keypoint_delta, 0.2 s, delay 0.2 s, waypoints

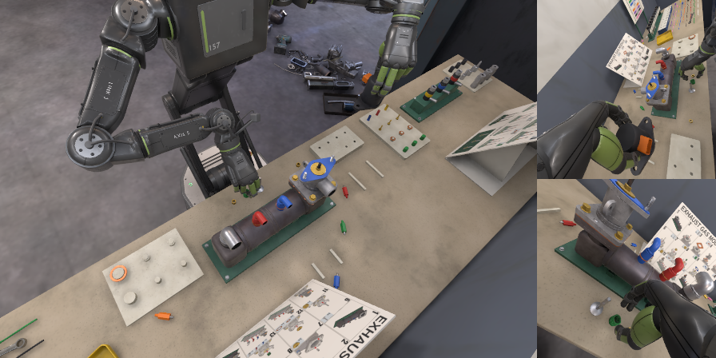R -19 762 447, 0 100 0, 59 0 -81, 32, tips 15 24 124, 23 70 125, 7 70 125, -10 40 66, -22 39 59. L 311 487 602, 1 100 0, 16 0 99, 45, tips 16 -15 124, 24 -75 125, 7 -75 125, -10 -43 56, -22 -42 51. Base. Camera 821, 5 85 53, 100 -6 0

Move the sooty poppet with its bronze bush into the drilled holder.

R500409499501499501501499501t500500500i500500500m500500500r500500500l500500500 L501499500498500487502500514t502473494i498513497m500513496r500500500l500500500 B501500500
